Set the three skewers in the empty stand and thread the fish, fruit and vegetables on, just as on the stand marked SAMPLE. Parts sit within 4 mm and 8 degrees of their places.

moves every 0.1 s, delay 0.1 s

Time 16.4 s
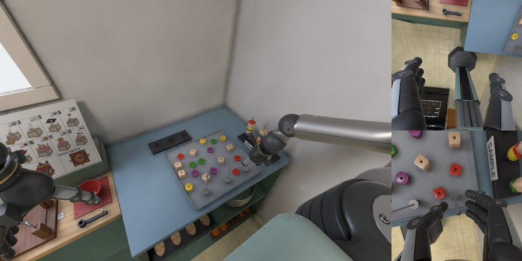C543 R561660368493593535590491542034t500473645i523525647m500525647r477525647e621563301 L423594279500600500585500553126t500576645i523426647m500426647r477426647e380503220 E468542

R497500503
R499499501
hold
hold
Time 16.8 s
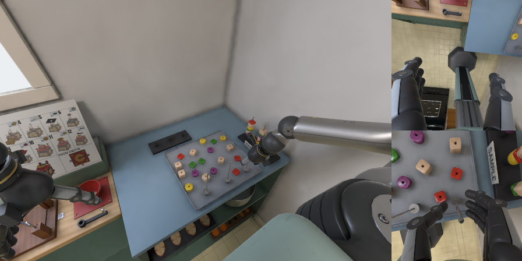C543 R560661369492592537590491542034t500473645i523525647m500525647r477525647e621563301 L423594279500600500585500553126t500576645i523426647m500426647r477426647e380503220 E468542

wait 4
Rt500506502m500496501
hold
Rt500507501m500495501
Rt500510500m500494500
Rt500511499m500493499
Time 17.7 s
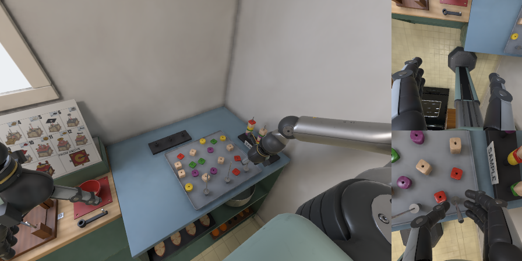C543 R560661369492592537590491542025t500478646i523525647m500521648r477525647e621563301 L423594279500600500585500553126t500576645i523426647m500426647r477426647e380503220 E468542

Rt500510499m500493499
Rt500506499m500493499
Rm500493499
Rm500493499
